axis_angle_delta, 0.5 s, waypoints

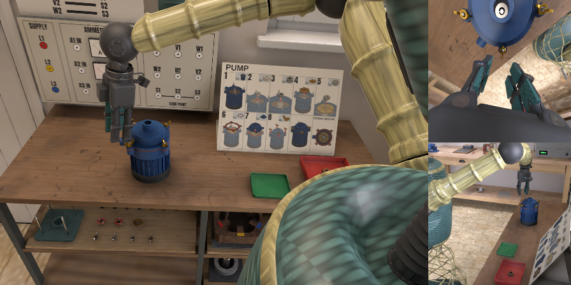R 673 202 202, -2 14 -99, -99 -13 0, 38. Base. Camera -17 257 693, 71 -35 -62, -38 -92 7

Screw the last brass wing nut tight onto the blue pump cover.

position: -4.0 -8.3 8.7; rotation: -0.99 -0.11 -0.01 4.3; gripper: 6.0
base: 0.0 0.0 0.0
